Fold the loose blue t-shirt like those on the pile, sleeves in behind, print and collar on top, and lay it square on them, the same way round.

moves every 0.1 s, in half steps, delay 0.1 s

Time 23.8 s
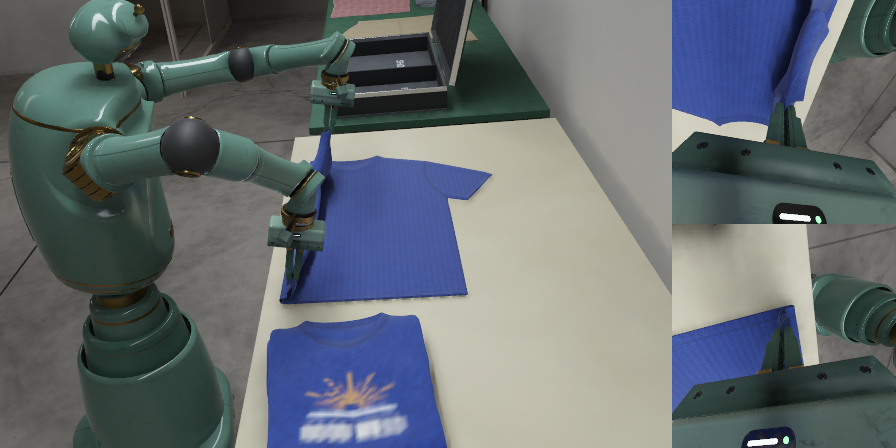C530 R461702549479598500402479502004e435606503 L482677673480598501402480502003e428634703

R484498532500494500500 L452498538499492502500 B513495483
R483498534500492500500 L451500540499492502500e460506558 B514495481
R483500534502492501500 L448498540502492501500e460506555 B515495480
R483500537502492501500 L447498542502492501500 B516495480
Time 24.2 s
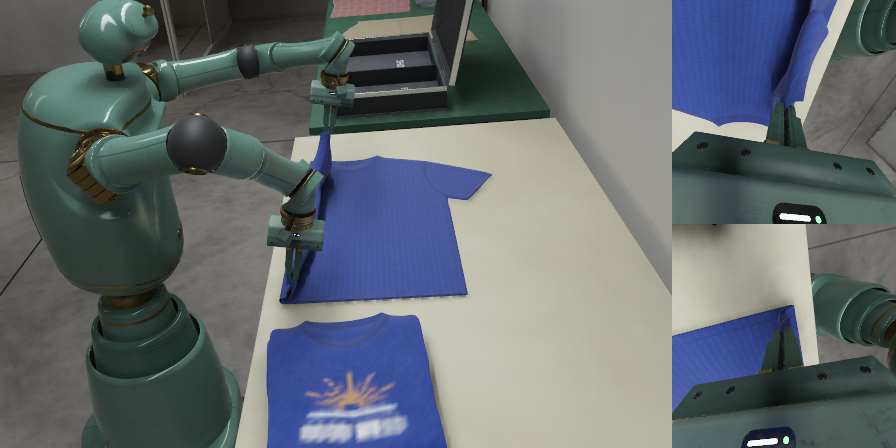C530 R461702548480598500402480502004e439604502 L482677673480598500402480502003e432635711

R482498539500492500500 L447498542499492502500 B516495480
R481498537500492500500 L446500544499492502500 B516495480
R481498537500492500500 L446500544499492502500 B516495479
R483500537502492501500 L446498544501492503500 B515495479
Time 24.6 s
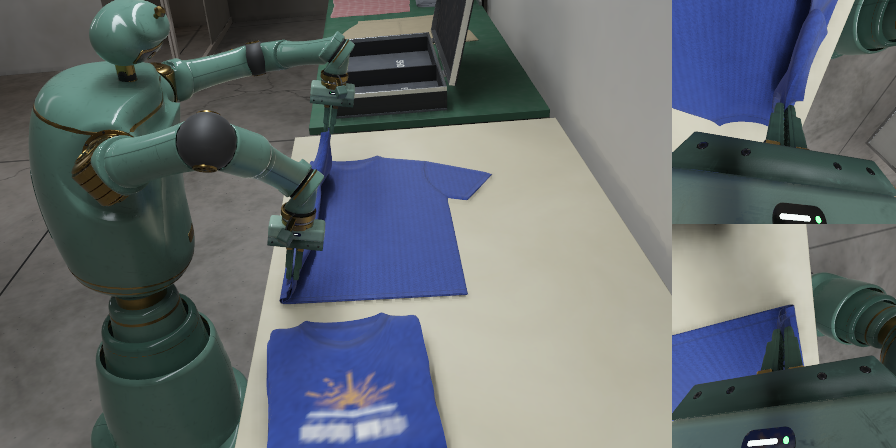C530 R461702549480598500402480502004e443603500 L482677673480598500402480502003e436635717

R483500537502492501500 L447498542501492503500 B515494480
R483498534500492500500e514504519 L449498539499492502500 B515495481
R484498532500492500500e513510513 L452498538499492502500 B514495482
R484500532500494500500e511516505 L453500539500492500500 B514495483
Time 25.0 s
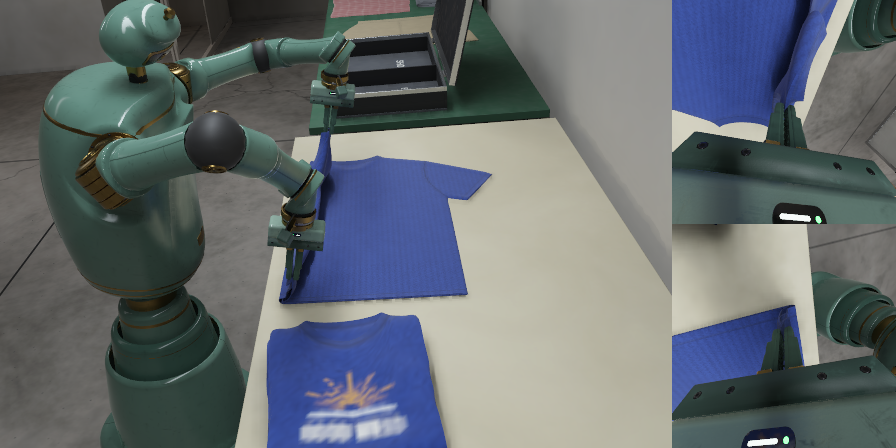C530 R461702548479598500402479502004e447602498 L482677673479598500402479502003e439634720

R485500531500494500500e512522503 L457498534502494501500 B513496484
R487500527500494500500e512524503 L461498532501494503500 B512497484
R488500526500494500500e512522503 L464498529499494502500 B511497486
R488500523502496501500e509522504 L467500526500496500500 B509497488
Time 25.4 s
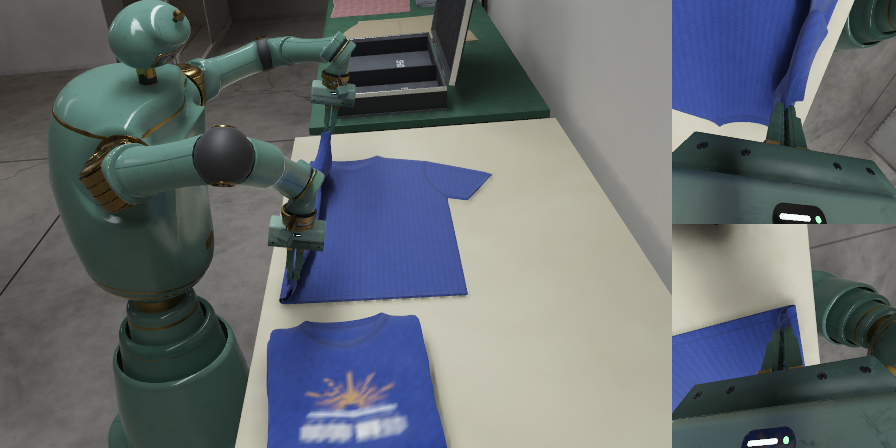C530 R462702548480598500402480502004e450606494 L482677673479598500402479502003e441634722

R490498520502496501500e507522500 L471500522500496500500 B508497489
R492498516500496500500e507522500 L476498518 B507497491
R494500513e506518499 L481498514500498500500 B506498493
R495500508500498500500e503508499 L485498512502498501500 B504499495
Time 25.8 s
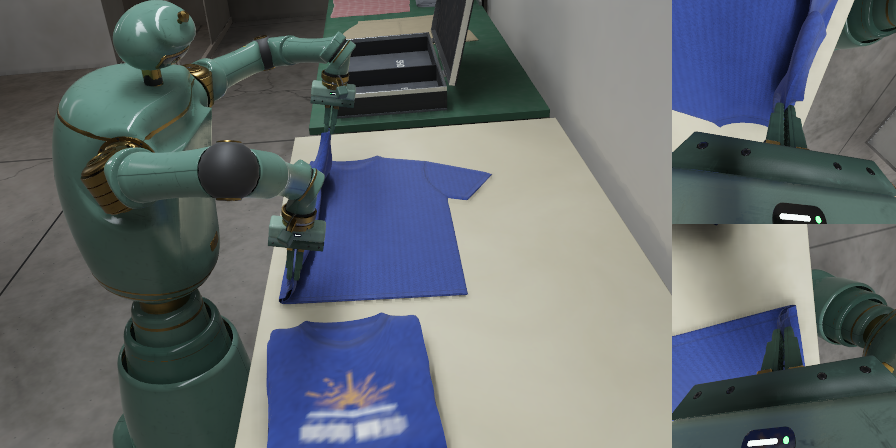C530 R462702548479598500402479502004e452611490 L482677673479598500402479502003e441634723

R494498506e502506501 L490500508 B502499497
L495500504
hold
R500500500
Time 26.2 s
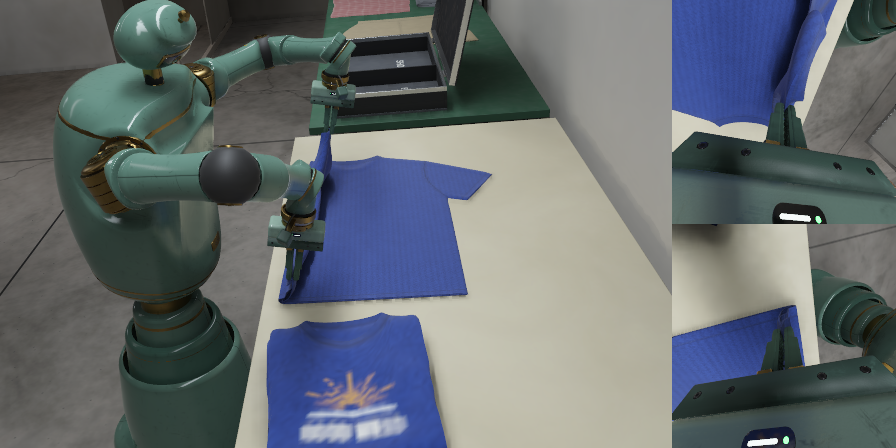C530 R461702548480598500402480502004e452612488 L482677673479598501402479502003e442633723

hold
hold
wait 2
R500498500
R500496500e499502497 L498496499e502504501
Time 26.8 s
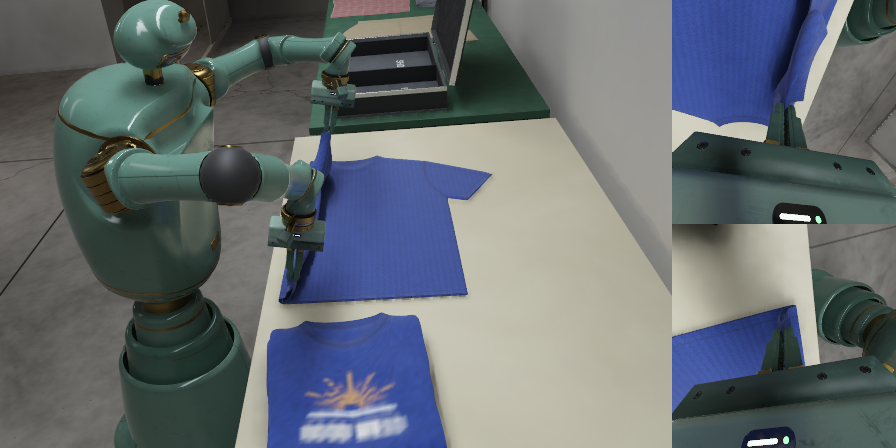C530 R461702548479598500402479502004e452613488 L482677673479598501402479502003e442633723

Re500506496 Le503512502
Re500510493 Le506518502
R500498500e500510493 Le506520502
Re502512494 Le506520502
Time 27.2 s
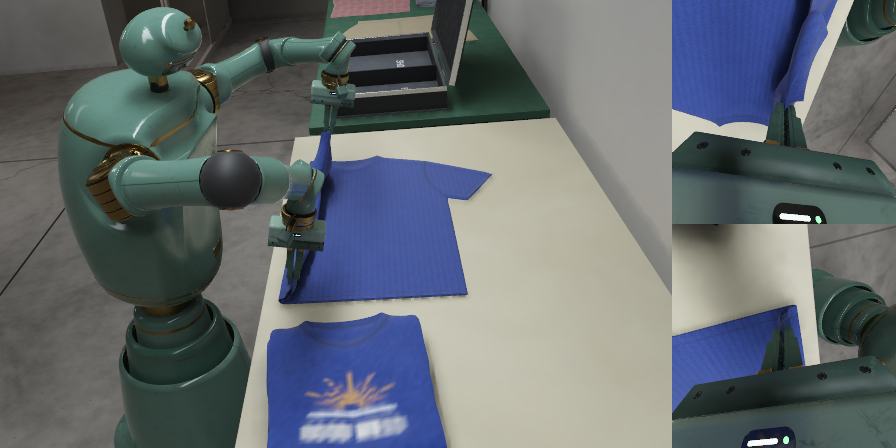C530 R462702548480598500402480502004e452614487 L482677673479598501402479502003e442635723

R497500501e500512496 L497500501e506518502
R497502501e502510497 L500502500e507516500
hold
R500498500
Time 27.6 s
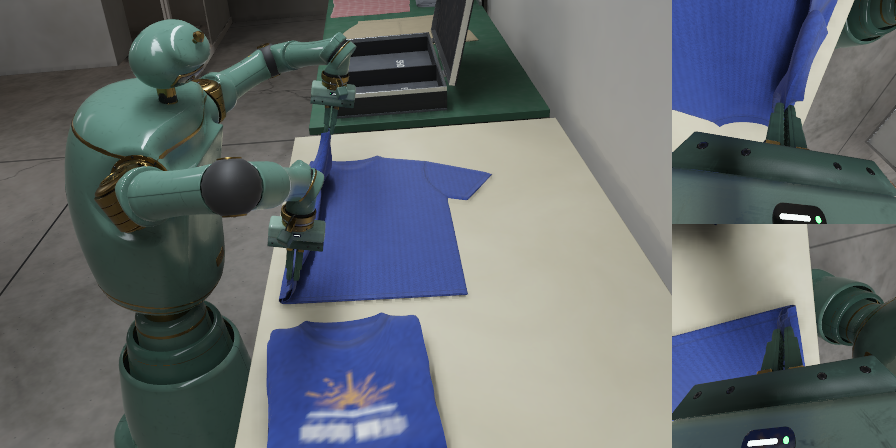C530 R461702548480598500402480502004e452616486 L482677673479598501402479502003e444639723

hold
hold
hold
hold
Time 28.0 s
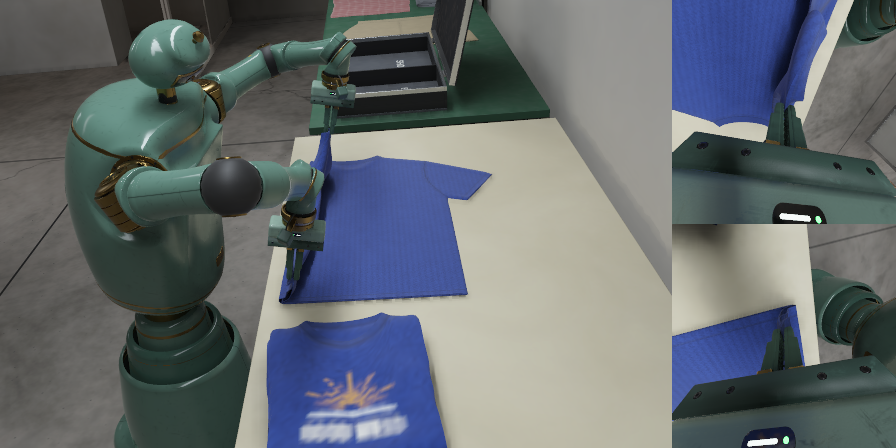C530 R462702548479598500402479502004e452616486 L482677673479598501402479502003e444639723

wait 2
L494496498504500500500
L488490497509500501500e504478498
L482488495512500500500e502462497
Re501500498 L479486496514500500500e500454496
